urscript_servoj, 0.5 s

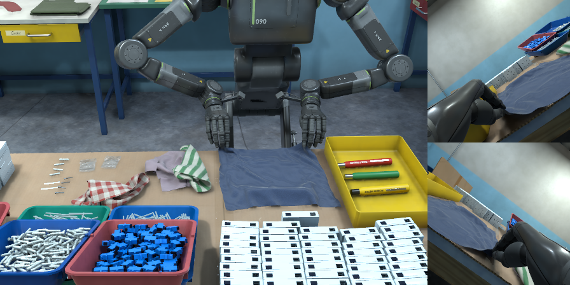R joints 52 51 -124 124 -54 -86 120, 344 -171 34, 64 11 -76, 76 8 65, 0, tips 14 42 125, 19 50 125, 4 48 126, -12 47 122, -28 49 109. L joints 25 41 -88 120 -55 -75 98, 359 84 39, 64 -11 -76, -76 8 -65, 0, tips 14 -42 125, 21 -50 126, 4 -50 125, -13 -47 121, -28 -49 110. Torso joints 297. Base. Camera 1562 -225 808, -85 1 -53, 2 100 -1
servoj([0.9036, 0.8936, -2.1610, 2.1559, -0.9431, -1.4993, 2.0974]) # right
rq_move(255) # right
set_thumb([0.014, 0.042, 0.125]) # right
set_index([0.019, 0.050, 0.125]) # right
set_middle([0.004, 0.048, 0.126]) # right
set_ring([-0.012, 0.047, 0.122]) # right
set_little([-0.028, 0.049, 0.109]) # right
servoj([0.4284, 0.7129, -1.5360, 2.0999, -0.9615, -1.3072, 1.7076]) # left
rq_move(255) # left
set_thumb([0.014, -0.042, 0.125]) # left
set_index([0.021, -0.050, 0.126]) # left
set_middle([0.004, -0.050, 0.125]) # left
set_ring([-0.013, -0.047, 0.121]) # left
set_little([-0.028, -0.049, 0.110]) # left
set_torso([0.297])
set_base([0.000, 0.000, 0.0000])

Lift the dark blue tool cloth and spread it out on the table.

servoj([0.8251, 0.8930, -2.1331, 2.1419, -0.9900, -1.5103, 2.0863]) # right
rq_move(254) # right
set_thumb([0.017, 0.061, 0.118]) # right
set_index([0.019, 0.039, 0.120]) # right
set_middle([0.005, 0.042, 0.122]) # right
set_little([-0.028, 0.050, 0.109]) # right
servoj([0.3907, 0.7102, -1.5547, 2.0859, -1.0140, -1.3244, 1.7316]) # left
rq_move(254) # left
set_thumb([0.017, -0.061, 0.117]) # left
set_index([0.020, -0.038, 0.121]) # left
set_middle([0.005, -0.046, 0.123]) # left
set_ring([-0.013, -0.048, 0.122]) # left
set_base([0.000, 0.000, 0.0001])
